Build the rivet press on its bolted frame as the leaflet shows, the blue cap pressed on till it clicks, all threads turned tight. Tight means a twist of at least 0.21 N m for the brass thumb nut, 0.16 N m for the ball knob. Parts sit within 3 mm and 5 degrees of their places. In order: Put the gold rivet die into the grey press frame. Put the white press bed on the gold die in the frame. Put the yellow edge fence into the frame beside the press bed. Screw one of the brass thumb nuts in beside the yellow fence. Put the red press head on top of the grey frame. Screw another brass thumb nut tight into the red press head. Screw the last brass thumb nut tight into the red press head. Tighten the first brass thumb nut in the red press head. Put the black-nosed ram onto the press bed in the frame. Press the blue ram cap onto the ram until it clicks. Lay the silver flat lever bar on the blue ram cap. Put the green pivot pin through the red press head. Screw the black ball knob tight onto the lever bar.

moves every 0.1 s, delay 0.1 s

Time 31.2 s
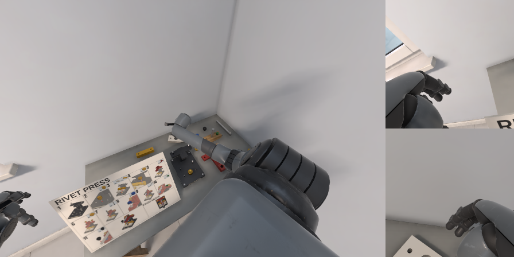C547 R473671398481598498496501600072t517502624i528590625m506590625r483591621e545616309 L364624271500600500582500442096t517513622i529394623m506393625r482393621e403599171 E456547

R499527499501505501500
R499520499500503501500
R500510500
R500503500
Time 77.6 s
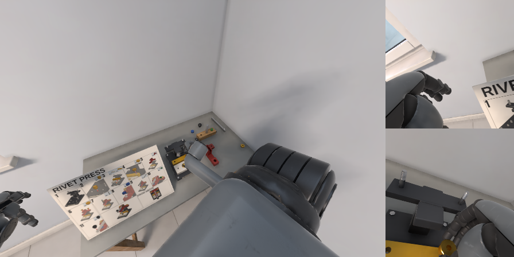C547 R492674356482598500488498599019t518530623i525566624m506565624r486543556e562623265 L364625271500600500582500442096t517513622i529394623m506393625r482393621e403599171 E456547

R502501501
R500501501
R498501501
R498500500
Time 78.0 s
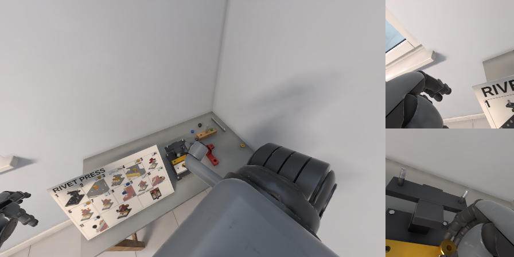C547 R492675357482598500488498599019t517530623i525566624m506565624r486543556e562623265 L364625271500600500582500442096t517513622i529394623m506393625r482393621e403599171 E456547

R499500498t502521493
R500500497
R501500498
R502500500
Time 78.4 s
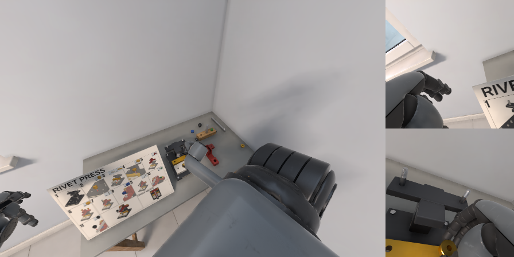C547 R492675356482598500488498599019t517530623i525566624m506565624r486543556e562623265 L365625271500600500582500442096t517513622i529394623m506393625r482393621e403599171 E456547

R502501501t503524492i499486496m500489496
R501502501t503522492m500490496
R499503500t503520493i499487496
R499504500m500491496
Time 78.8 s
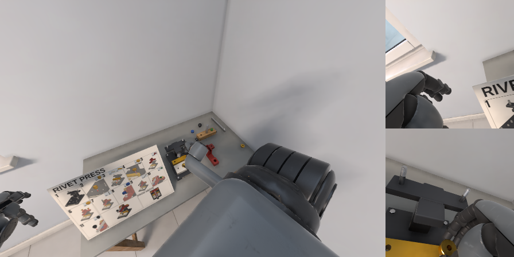C547 R492675356482598500488498599019t517530623i525566624m506565624r486543556e562623265 L365625271500600500582500442096t517513622i529394623m506393625r482393621e403599171 E456547

R500504500
hold
hold
R500500499499522500500t502518494i499489497m500493498e491503500
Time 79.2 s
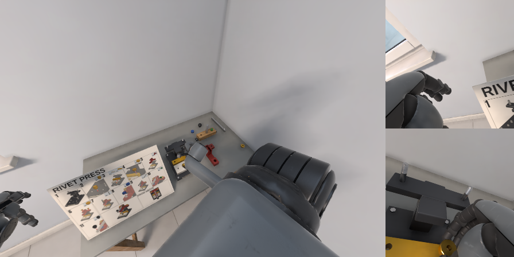C547 R492677356482598500488498599019t517530623i525566624m506565624r486543556e561623265 L365625271500600500582500442096t517513622i529394623m506393625r482393621e403599171 E456547

R499500498499544501500t502515495i499491497m500494498e482506506
R499499499500552501500t501513496m500495498e479507518
R499499499500549500500t501510497i499493498m500496498e479506527
R499499500500531500500t500503500i500498500m500498500e484503521
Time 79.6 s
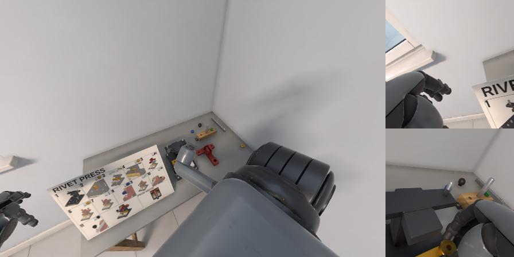C547 R491676356483598509546500589020t517530623i525566624m506565624r486543556e556625268 L365625271500600500582500442096t517513622i529394623m506393625r482393621e404599171 E456547

R500499500500508500500t501500500i500501500m500500501
R501499500500481500500t501499500m500501500
R502500501500459499500t501499500i500502500m500502500e549485511
R502500502500449500500t500498499i500502500m500503499
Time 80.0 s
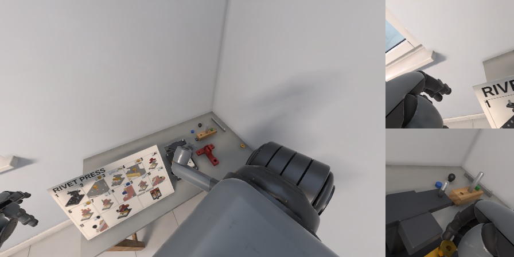C547 R491677356483598509544499590023t517528623i525568624m506567625r486543556e556625274 L365625271500600500582500442096t517513622i529394623m506393625r482393621e404599171 E456547

R502500502500451500500t499499500i500498500m500500501r500498511e555470527
R501499501500469500500t500506499m500497499r500498510
Rt501519495i499491498m500490497r500499506
Rt503532488i499485495m500485493r500501498
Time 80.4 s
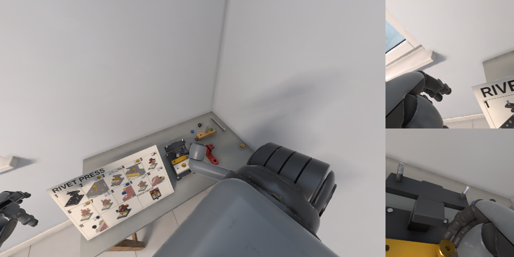C547 R491676356482598499489499599023t517527623i525567625m506566624r487540565e576615282 L364624271500600500582500442096t517513622i529394623m506393625r482393621e403599170 E456547

R499499500500504501500t504533486i499483494m500486494r500500497
R499499500500522501500t504528489i499484495m500488495r500500497
R499499500500541500500t505526491i499485496m500489496r500500497
R498499499500549500500t506524492i499486496m500491497e443526478
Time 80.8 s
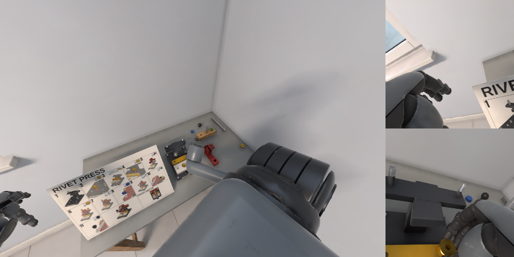C547 R491677356481598502510500599018t515530623i525566624m506563623r487541562e572617280 L364624271500600500582500442096t517513622i529394623m506393625r482393621e403599171 E456547

R497499499501548500500t504518495i499491498m500494498e447518491
R498499500501531500500t501506498i500497499m500498499r500500501
R499499501500509500500t499500500i500500499m500500499r500500502
R500500502500481500500t500499499i500501499m500500499e523494507
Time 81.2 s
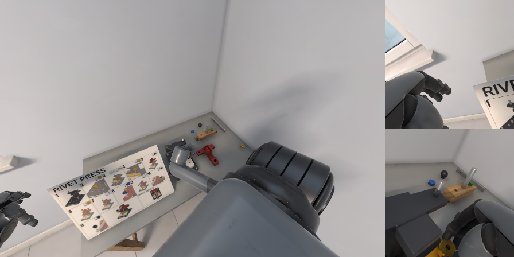C547 R492677356485598512560500580020t515529623i525567625m506564624r487541560e554625274 L365625271500600500582500442096t517513622i529394623m506393625r482393621e404599171 E456547

R501500502500459499500t500499500i500502500m500501500
R501499501500449500500t501499500i500503501m500502500e558474521
R501499501500451500500t502499501i500499501m500503502r500499505
R500499501500469500500i500496500m500502501
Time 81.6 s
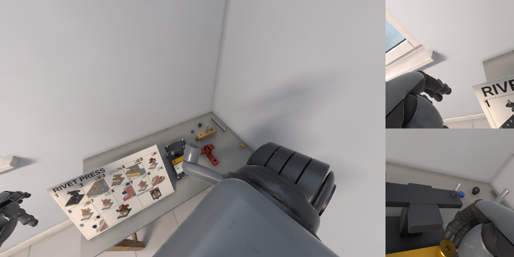C547 R491676356481598502507499600025t515527623i526570625m506566623r487541562e569619279 L364624271500600500582500442096t517513622i529394623m506393625r482393621e403599171 E456547

R500500500t502507499i500496499m500498500
Rt503522493i499491497m500490496r500500499
R500500499500504501500t504533487i499485495m500485494r500500497
R499500499500522501500t504529489e480515486
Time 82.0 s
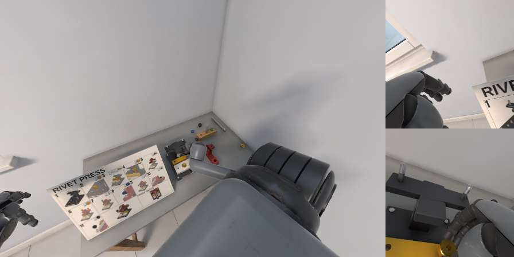C547 R492677356481598499489500599020t516530623i525567624m506565624r487540566e577614284 L365625271500600500582500442096t517513622i529394623m506393625r482393621e404599171 E456547

R499499500500540500500t504524492i499487496m500489496r500500497
R498499500500549500500t505525491i499486496r500500497
R498499499501548500500t503518494i499490497m500493497r500500498
R498499499501531499500t501507498i500497499m500498499r500500501
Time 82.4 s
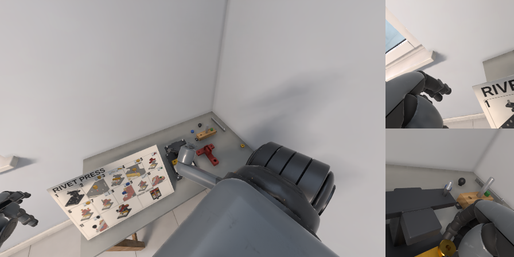C547 R491677356482598509546500589019t515530623i525566624m506564623r487540562e562623276 L365624271500600500582500442096t517513622i529394623m506393625r482393621e403599171 E456547

R499499500500509499500t500500499i500501500m500501500r500500502
R501499502500481500500t500499500i500501500e524493507
R502500502500459500500t501498500i500502500m500501500
R502500501500450500500t501499500i500503500m500502500e559474521
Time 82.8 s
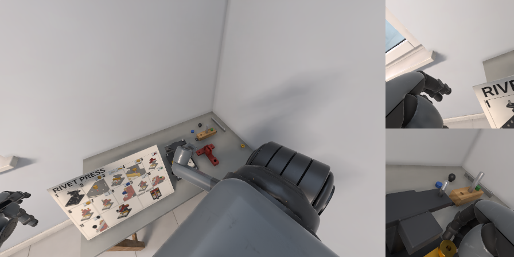C547 R491677356483598509543499590023t515527623i525568624m506566624r487540563e557624274 L365625271500600500582500442096t517513622i529394623m506393625r482393621e404599171 E456547

R501500501500451500500t502499501i500498501m500502501r500500504
R500499501500469500500t502505500i500498500m500498500r500500503
Rt503519495i499490498m500491497r500501500
Rt504533488i499484495m500484494r500500497
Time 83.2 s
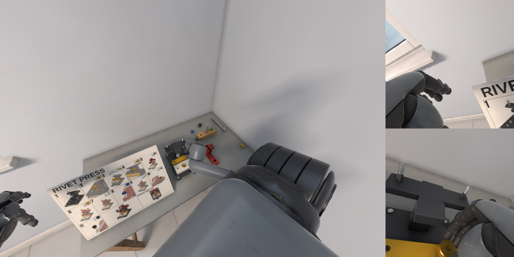C547 R491677356481598499489499599023t516528623i525568625m506566624r487540566e576614283 L364624271500600500582500442096t517513622i529394623m506393625r482393621e403599170 E456547

R500499499500503500500t504531487
R499499500500521501500t504528489m500487495r500500497
R499499500500540501500t504523492i499487497m500489496r500500497e457527476
R498499499500550500500t504520494i499490497m500491497
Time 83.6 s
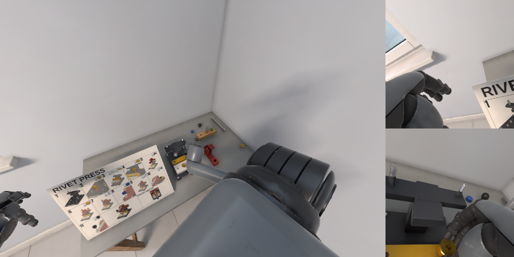C547 R491677356480598502510500599018t515531623i525567624m506564624r487540562e573617280 L364624271500600500582500442096t517513622i529394623m506393625r482393621e403599171 E456547

R498499500500548499500t503513496i499493498m500494498
R498499500501531500500t501505499i500498499m500498499r500500501
R499499500501509500500t500500499i500501500m500500499e490502501
R501500501500482500500t500499500i500501500m500500499
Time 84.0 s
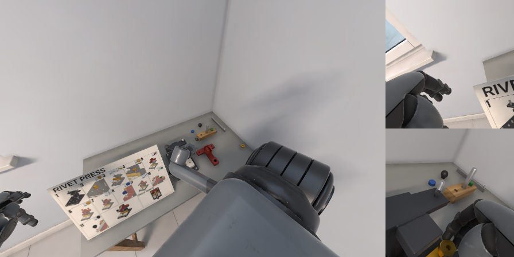C547 R492676356485598512560499580021t514530623i525567625m506565624r487540561e553625273 L365625271501600500582500442096t517513622i529394623m506393625r482393621e404599171 E456547

R501500502500459500500t501499500i500502500m500501500e549484513
R501499502500449500500t501499500i500502500m500502500
R501500501500451500500t502500500i500497500m500502501r500500505e553469527
R501500501500469500500t502506499m500499500
